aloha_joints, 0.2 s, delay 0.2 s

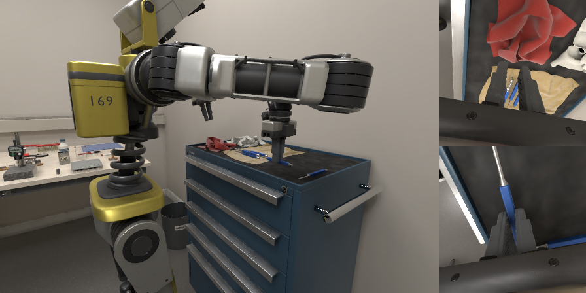R joints 82 49 -84 112 -95 92 -26, 408 -187 442, 0 0 -100, 100 -2 0, 9. L joints 123 66 -113 118 -77 77 -37, 410 248 547, 19 -16 -97, 98 8 18, 16. Torso joints 484. Base. Camera -117 -626 614, 55 81 -20, 83 -56 0
[2.154, 1.157, -1.978, 2.062, -1.346, 1.336, -0.639, 0.14, 1.425, 0.856, -1.467, 1.958, -1.664, 1.600, -0.455, 0.09, 0.484, 0.000, 0.000, 0.000]

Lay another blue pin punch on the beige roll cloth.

[2.159, 1.157, -1.975, 2.062, -1.342, 1.341, -0.638, 0.14, 1.467, 0.627, -1.469, 1.768, -1.645, 1.625, -0.425, 0.00, 0.482, 0.000, 0.000, 0.000]
